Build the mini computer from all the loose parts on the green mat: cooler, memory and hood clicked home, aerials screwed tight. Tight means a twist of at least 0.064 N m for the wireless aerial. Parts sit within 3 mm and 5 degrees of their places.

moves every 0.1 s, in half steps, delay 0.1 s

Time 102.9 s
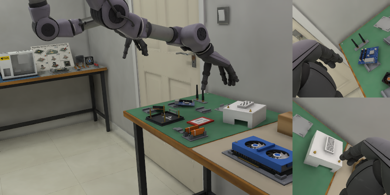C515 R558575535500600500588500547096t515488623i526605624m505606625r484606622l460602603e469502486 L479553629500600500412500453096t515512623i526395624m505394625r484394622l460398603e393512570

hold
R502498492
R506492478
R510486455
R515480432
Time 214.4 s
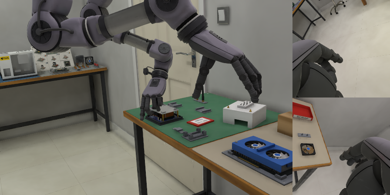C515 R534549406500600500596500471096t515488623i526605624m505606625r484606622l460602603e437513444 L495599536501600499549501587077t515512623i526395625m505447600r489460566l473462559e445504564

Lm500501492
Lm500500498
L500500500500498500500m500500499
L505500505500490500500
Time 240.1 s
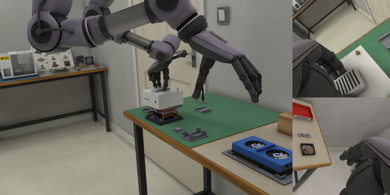C515 R534548406500600500596500471096t515488623i526605624m505606625r484606622l460602603e437513443 L508586588501600499551499414034t516476624i523428625m505428625r488457555l472460551e447504571

hold
hold
L500506500502502500500
L501514498502504500500
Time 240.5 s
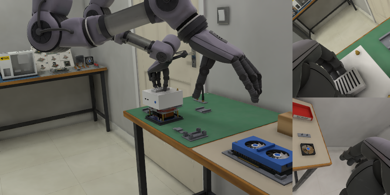C515 R534548406500600500596500471096t515488623i526605624m505606625r484606622l460602603e437513444 L508586588500600499551499414034t516476624i523428625m505428625r488457555l472460551e447504571

L501528498502504500500
L502538500
L502536500500502498500t504460483
L500526500
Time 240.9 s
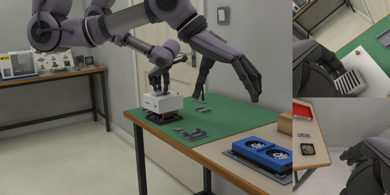C515 R534549406500600500596500471096t515488623i526605624m505606625r484606622l460602603e437513444 L508592588501600501549501413034t516476624i523428625m505428625r488457555l472460551e449506569

L498514500
L500504500
hold
hold
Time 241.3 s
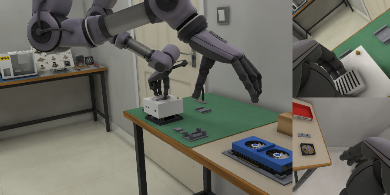C515 R534549406500600500596500471096t515488623i526605624m505606625r484606622l460602603e437513444 L508596588501600500549500413034t515476624i523428625m505428625r488457555l472460551e450506569

L500508498500498500500
L500516498500496500500
L502524500500496500500
L500528500
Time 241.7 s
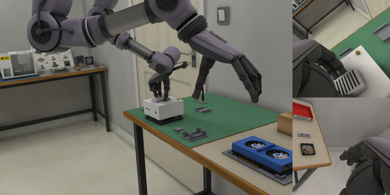C515 R534548406500600500596500471096t515488623i526605624m505606625r484606622l460602603e437513444 L508599588501600500550500414034t515476624i523428625m505428625r488457555l472460551e451507568

L500524500
L500514500
hold
hold
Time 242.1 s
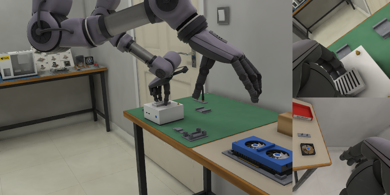C515 R534549406500600500596500471096t515488623i526605624m505606625r484606622l460602603e437513444 L508603588501600501551500414034t515476624i523428625m505428625r488457555l472460551e454508567

hold
L500500500
Lt507454477i498526491m500524490
L500504500t509446468i497531488m500529486
L500508498t509444467i497532488
L499514496t509444466i497532487
L497522497m500530486
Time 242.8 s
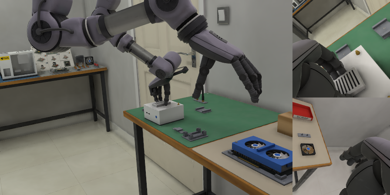C515 R534549406500600500596500471096t515488623i526605624m505606625r484606622l460602603e437513444 L508603588501600501551500414033t515476624i523428625m505428625r488457555l472460551e455508567

L497528497
L497528495
L497530495i497531488m500529486
L497528495
L499524494
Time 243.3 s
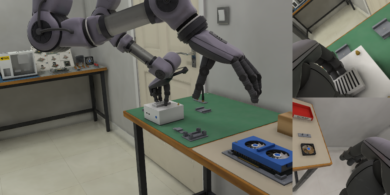C515 R534549407500600500596500471096t515488623i526605624m505606625r484606622l460602603e437513444 L508604588502600501551500414033t515476624i523428625m505428624r488457555l472460551e455508567

L499518496
L499508496
L500498498
L500492498
L500490500
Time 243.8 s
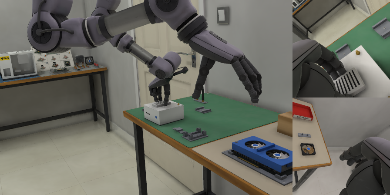C515 R534549406500600500596500471096t515488623i526605624m505606625r484606622l460602603e437513444 L508603588501600501551500414033t515476624i523428625m505428625r488457555l472460551e454508567

L500490502
hold
hold
hold
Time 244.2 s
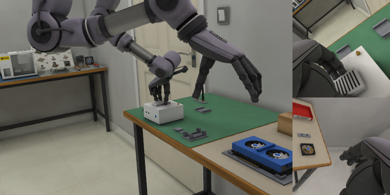C515 R534548406500600500596500471096t515488623i526605624m505606625r484606622l460602603e437513443 L508603588501600500551500414033t515476624i523429625m505428625r488457555l472460551e454508568

hold
L502498501
L502502501t506454478i498524492m500522491
L500502500t502483496i499508499m500508498
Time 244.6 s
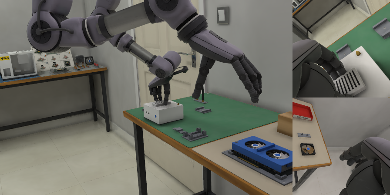C515 R534548406500600500596500471096t515488623i526605624m505606625r484606622l460602603e437513443 L508603588501600500551500414033t515476624i523429625m505428625r488457555l472460551e454508568

Lt500501500i500499500m500501500
Lm500500499
Lm500500499
Lt500500499i500499500m500500499
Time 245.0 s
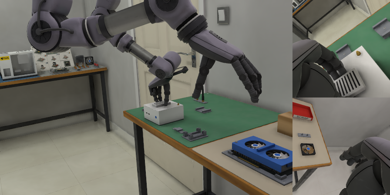C515 R534548406500600500596500471096t515488623i526605624m505606625r484606622l460602603e437513444 L508603588501600501551500414038t514479624i523426625m505426625r488457555l472460551e454508567

Lt500502499i500498500m500498500
L500494500t501506500i501493500m500493500r500501503l500501502
L500486500t501510500i501490500m500489500r500503506l501502505
L500474500r500502507l501502506
L500466500t500504500i500496500m500496500r500502506l500501505
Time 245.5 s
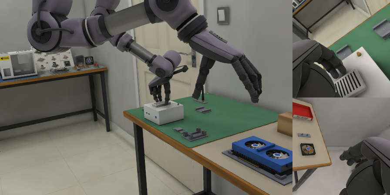C515 R534548406500600500596500471096t515488623i526605624m505606625r484606622l460602603e437513444 L508601588501600500551500414050t515484624i523420625m505420625r488458558l473461553e453508568

L500468500i500501500m500501501r500501505l500500504
L500474500t500499501m500503501
L498484500i500503500r500500502
Lm500502500
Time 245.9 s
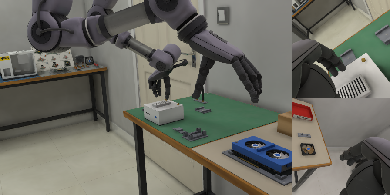C515 R534549406500600500596500471096t515488623i526605624m505606625r484606622l460602603e437513444 L508595588501600500551500414057t515489624i524417625m505416625r489460565l473462559e450506569

Li500501500
hold
B499501499
B494504492
B486509480
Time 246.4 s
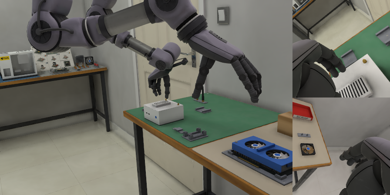C515 R534548406500600500596500471096t515488623i526605624m505606625r484606622l460602603e437513444 L508594588501600500550500414054t515488625i524419625m505419626r489460566l473462559e450506569

B476515465
B466522452
B458527441
B453531434
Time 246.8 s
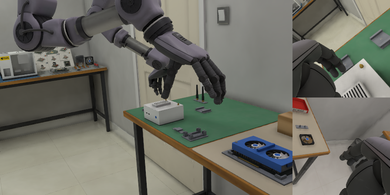C515 R513548409500600500592500460096t515488623i526605624m505606625r484606622l460602603e424513455 L508594592501600501540500408054t515488625i524419625m505419626r489460566l473462559e449506578

B450534427
B449535427
B449535426
B453532431
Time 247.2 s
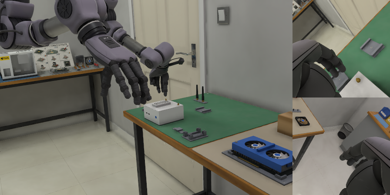C515 R475548421500600500581500441096t515488623i526605624m505606625r484606622l460602603e399513483 L510594601501600500520500402054t515488625i524419625m505419626r489460566l473462559e448506599

B459528440
L505500496 B466523450
B474517462
B482510475
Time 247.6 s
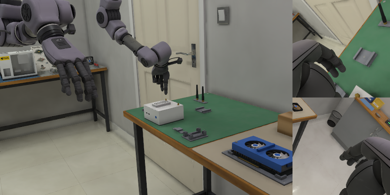C515 R448549436500600500570500428096t515488623i526605624m505606625r484606622l460602603e382513513 L513594608501600500503500400054t515488625i524419625m505419626r489460566l473462559e452506617

B493504490
hold
hold
hold
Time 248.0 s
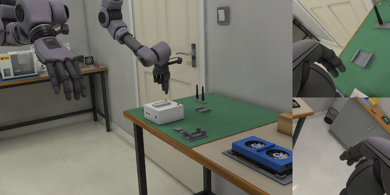C515 R444548439500600500568500426096t515488623i526605624m505606625r484606622l460602603e379513520 L514594608501600500500500400054t515488625i524419625m505419626r489460566l473462559e454506622

hold
hold
hold
L511500509500506500500t500497500i500503500m500504500
L525500517500514500500t500493500i499507500m500507500
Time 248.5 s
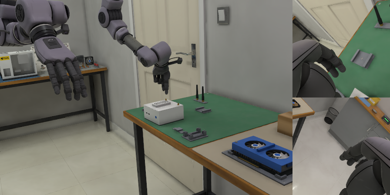C515 R443549439500600500568500426096t515488623i526605624m505606625r484606622l460602603e379513520 L514594608501600500500500400054t515488625i524419625m505419626r489460566l473462559e454506621

L547498533500524500500t500490500i499510500m500510500
L563498547500534500500t500489500i499510500m500505500
L582498560500544500500t500496500i500505500m500506500
L592498567500550500500t500496500i500504500m500504500
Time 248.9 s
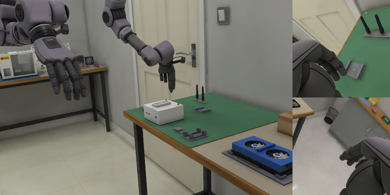C515 R443548439500600500568500426096t515488623i526605624m505606625r484606622l460602603e379513520 L523594615501600500482500402036t515479625i523428625m505428626r489460566l473462559e459505628

L596498568500554500500t500495499m500504499
L599498571500554500500t501482495i499509498m500508497r500500498l500500498
L596498568500552500500t500498500i500501500m500502500r500500501l500501500
L594500567501550499500t500504501m500499501r500500501
